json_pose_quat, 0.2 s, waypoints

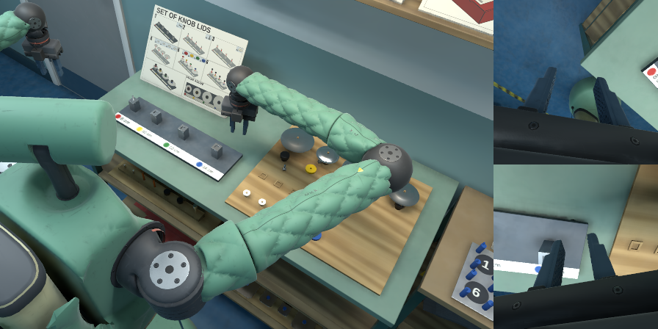R 663 13 120, 0 1 -100, 36 -93 -1, 30. L 450 663 184, 0 0 -100, 48 -88 0, 48. Base. Camera -149 -532 1124, 54 34 -77, 57 -82 4
{"right": {"position": [0.663, 0.013, 0.120], "rotation": [0.003, -0.983, -0.183, -0.001], "gripper": 0.030}, "left": {"position": [0.450, 0.663, 0.184], "rotation": [0.001, 0.969, 0.247, -0.001], "gripper": 0.048}, "base": [0.000, 0.000, 0.000]}

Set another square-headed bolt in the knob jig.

{"right": {"position": [0.671, -0.039, 0.118], "rotation": [0.001, -0.979, -0.203, -0.002]}}
